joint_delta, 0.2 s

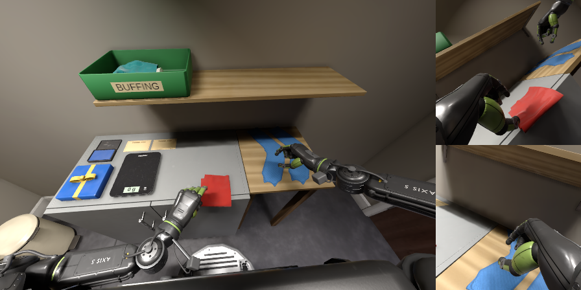R joints 68 90 -101 125 -32 -12 130, 425 -281 910, 35 43 -83, 90 10 43, 17, tips 15 25 124, 15 69 125, 6 43 74, -10 40 66, -21 39 60. L joints 20 48 -85 133 -57 -54 87, 321 32 852, 58 -35 -73, -63 38 -68, 28, tips 15 -17 124, 15 -77 125, 7 -43 74, -10 -40 66, -21 -39 60. Torso joints 414. Base. Camera 99 -7 1381, 67 -5 -74, -8 -100 0

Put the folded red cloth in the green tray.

R500501501501504500497501t500500500i500500500m500500500r500500499l501500500 L447480486463344487575503t500501500i500499500m500501500r500500500l500500500 B500500500
